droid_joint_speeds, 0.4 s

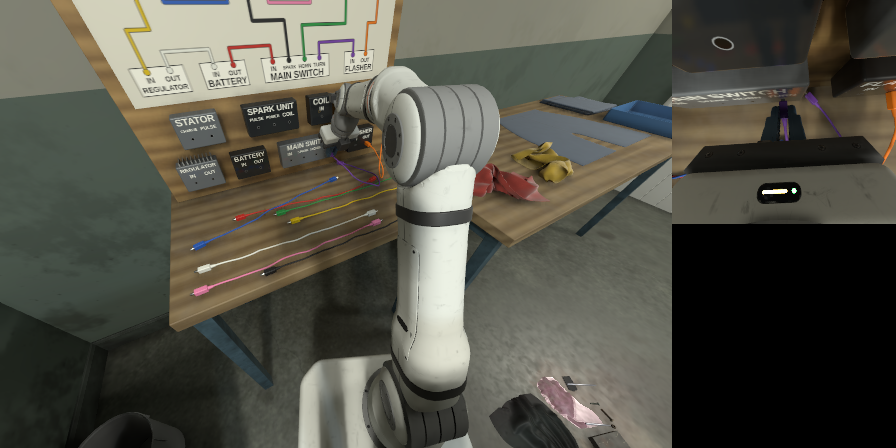R joints -6 21 85 14 43 -25, 715 107 899, 51 22 -83, 40 -92 0, 11. Torso joints 221. Base. Camera 3 143 1255, 71 -5 -70, -7 -100 0

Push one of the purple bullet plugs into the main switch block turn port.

[0.01, -0.03, 0.03, -0.01, -0.01, 0.01, 1.00, 0.000, 0.000, 0.000, 0.000]
